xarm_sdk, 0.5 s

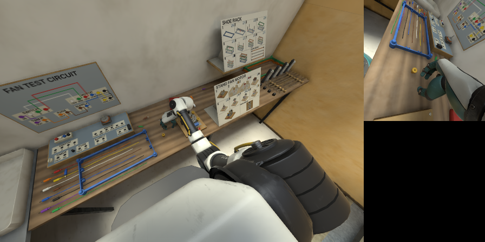R 469 -172 874, 0 0 -100, 41 91 -1, 30, tips 15 25 124, 24 69 125, 6 69 125, -10 40 66, -21 39 59. Base. Head -29 55. Camera 54 -37 1553, 50 -28 -82, -49 -87 0
arm.set_servo_cartesian([468.9, -171.9, 873.9, -179.7, 0.0, 156.0])
arm.set_gripper_position(261)
arm.move_thumb(15.3, 24.7, 123.8)
arm.move_index(24.1, 69.4, 125.1)
arm.move_middle(5.8, 69.0, 124.8)
arm.move_ring(-9.7, 40.3, 65.6)
arm.move_little(-21.0, 39.0, 59.3)
base.move(0.0, 0.0, 0.0)
head.move(-29.1, 54.9)

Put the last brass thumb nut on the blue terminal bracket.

arm.set_servo_cartesian([461.9, -119.3, 859.5, -180.2, 0.0, 180.6])
arm.move_thumb(15.4, 24.7, 123.8)
arm.move_index(24.0, 69.5, 125.1)
arm.move_middle(5.8, 69.1, 124.8)
arm.move_ring(-9.9, 40.0, 65.5)
arm.move_little(-21.1, 39.0, 59.1)
base.move(0.0, -0.1, 0.0)
